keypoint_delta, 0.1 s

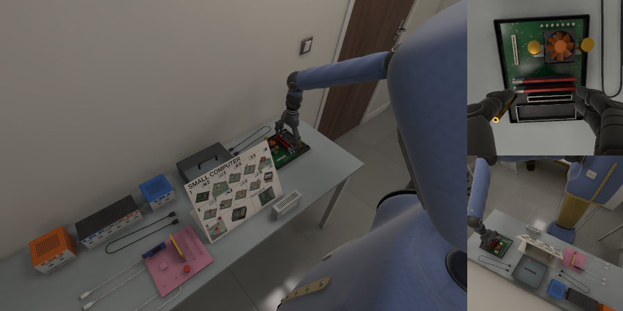R 273 991 1029, 0 100 0, -50 0 87, 116, tips 0 -70 177, 15 67 178, -15 69 178. Base. Camera 1065, -2 74 67, 100 3 0

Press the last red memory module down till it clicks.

R499501500496499510509501491t500504500i500494500m500490500 B500500500
